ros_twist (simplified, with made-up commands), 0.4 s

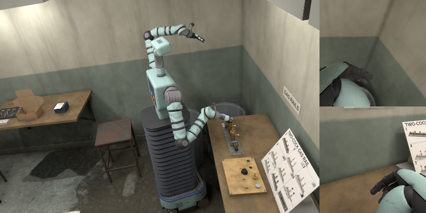R 405 -262 145, 64 40 -66, 53 -85 0, 33, tips 13 8 104, 13 70 105, 5 36 63. L 427 238 597, 65 -55 -53, -41 -84 36, 81, tips 13 10 103, 18 -89 104, 3 -89 105. Base. Camera -292 -1665 1287, 12 84 -53, 96 -24 -16

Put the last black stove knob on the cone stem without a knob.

right_twist: {linear: {x: -0.087, y: -0.207, z: -0.003}, angular: {x: 0.00, y: -0.02, z: -0.42}}
right_gripper: {position: 0.033}
right_thumb: {thumb_x: 0.000, thumb_y: 0.000, thumb_z: 0.000}
right_index: {index_x: 0.000, index_y: 0.000, index_z: 0.000}
right_middle: {middle_x: 0.000, middle_y: 0.000, middle_z: 0.000}
left_twist: {linear: {x: -0.002, y: -0.001, z: 0.001}, angular: {x: 0.00, y: 0.00, z: 0.00}}
left_gripper: {position: 0.081}
left_thumb: {thumb_x: 0.000, thumb_y: 0.000, thumb_z: 0.000}
left_index: {index_x: 0.000, index_y: 0.000, index_z: 0.000}
left_middle: {middle_x: 0.000, middle_y: 0.000, middle_z: 0.000}
cmd_vel: {linear: {x: 0.000, y: 0.000}, angular: {z: 0.000}}
